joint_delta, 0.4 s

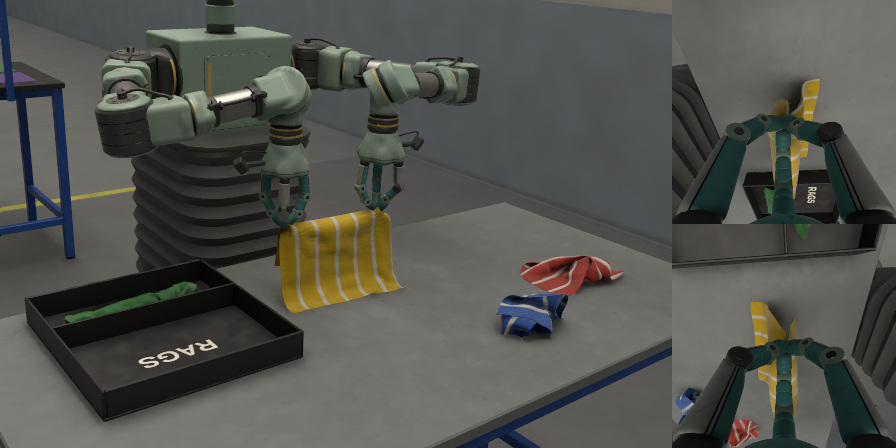R joints 87 28 -80 113 -131 122 76, 433 -91 159, -1 0 -100, -84 55 1, 1, tips 0 -5 146, 7 8 146, -9 6 144. L joints 90 33 -84 113 -128 118 67, 445 125 159, 0 0 -100, 89 45 0, 2, tips 0 6 146, 6 -6 146, -10 -7 144. Torso joints 395. Base. Camera 1593 -843 655, -75 57 -34, 59 81 4

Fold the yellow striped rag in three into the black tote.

R582491493395548520385524t500524484i472480475m525485479 L574466502397541538434523t500475483i471519474m525515480 B500500500
